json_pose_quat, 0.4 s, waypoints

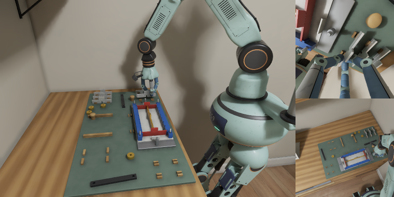R 362 -199 911, -11 0 -99, 1 -100 0, 1, tips 0 -10 146, 5 5 145, -7 5 144. Base. Camera 524 690 1353, -14 -87 -47, -99 15 2
{"arm": {"position": [0.362, -0.199, 0.911], "rotation": [0.000, 0.999, 0.005, -0.054], "gripper": 0.001, "thumb": [0.000, -0.010, 0.146], "index": [0.005, 0.005, 0.145], "middle": [-0.007, 0.005, 0.144]}, "base": [0.000, 0.000, 0.000]}

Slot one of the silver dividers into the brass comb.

{"arm": {"position": [0.365, -0.159, 0.955], "rotation": [0.000, 0.999, 0.005, -0.043], "gripper": 0.000, "thumb": [0.000, 0.001, 0.140], "index": [-0.007, -0.003, 0.137], "middle": [0.003, -0.002, 0.137]}}
